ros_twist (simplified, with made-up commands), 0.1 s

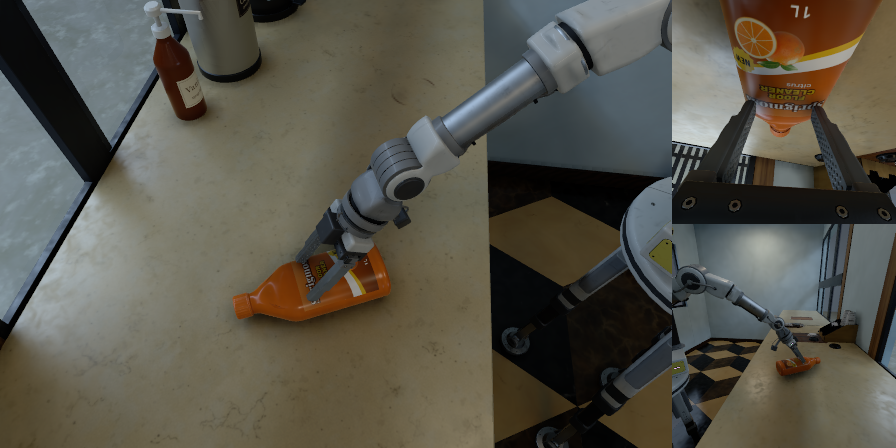R 367 644 71, 18 53 -83, -95 32 0, 60. Camera 47 794 718, 48 -31 -82, -58 -81 -3

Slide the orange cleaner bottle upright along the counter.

twist: {linear: {x: -0.029, y: -0.101, z: 0.000}, angular: {x: 0.00, y: 0.00, z: 0.00}}
gripper: {position: 0.060}
